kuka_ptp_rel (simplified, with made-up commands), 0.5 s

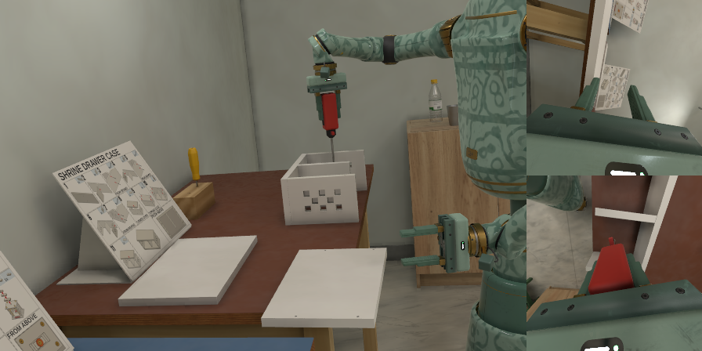R joints 76 74 -64 111 130 -123 -11, 411 -391 1063, 0 0 -100, 100 0 0, 42. L joints 23 54 -86 101 -55 -83 -115, 416 268 858, 100 -8 1, -1 -1 100, 50. Torso joints 373. Base. Camera 805 1451 1297, -9 -97 -21, -99 12 -11

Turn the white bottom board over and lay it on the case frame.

R: GRIP(31.8)
L: PTP_REL {A1 -0.40, A2 -3.41, A3 -0.09, A4 -7.26, A5 -2.09, A6 0.38, A7 3.99}
